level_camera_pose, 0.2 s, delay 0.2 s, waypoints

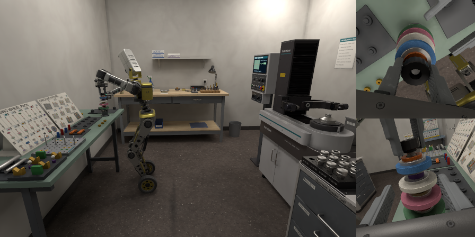R -797 351 2065, 16 0 -99, -99 -1 -16, 69. L -786 297 1999, 0 100 0, 70 0 72, 39. Base. Camera 501, 0 27 96, 100 0 0
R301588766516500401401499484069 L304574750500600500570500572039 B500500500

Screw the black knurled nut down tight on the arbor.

R301588766516500401401500484070 L304574750499600500595500532029
